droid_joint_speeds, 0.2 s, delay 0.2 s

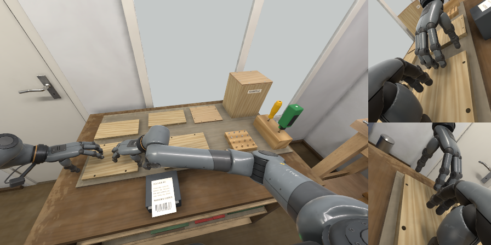R joints 47 25 -65 107 44 -46 12, 471 182 64, 7 24 -97, 29 92 26, 85, tips 17 -4 123, 28 97 125, 6 98 125, -17 98 121. L joints -5 83 -4 108 126 -53 -64, 480 338 76, 11 -23 -97, -43 87 -25, 85, tips 17 4 124, 28 -97 125, 6 -98 124, -17 -97 121. Torso joints 635. Base. Head -8 43. Camera 132 -11 575, 73 -10 -68, -14 -99 0

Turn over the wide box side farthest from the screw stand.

[-0.02, 0.00, -0.01, 0.00, -0.03, 0.01, 0.00, 0.11, 0.000, 0.000, 0.000, 0.000, 0.000, 0.000, 0.000, 0.000, 0.000, 0.000, 0.000, 0.000, -0.02, -0.05, -0.01, -0.02, -0.02, -0.01, -0.07, 0.12, 0.000, 0.000, 0.000, 0.000, 0.000, 0.000, 0.000, 0.000, 0.000, 0.000, 0.000, 0.000, 0.000, 0.000, 0.000, 0.00, 0.00, 0.00]
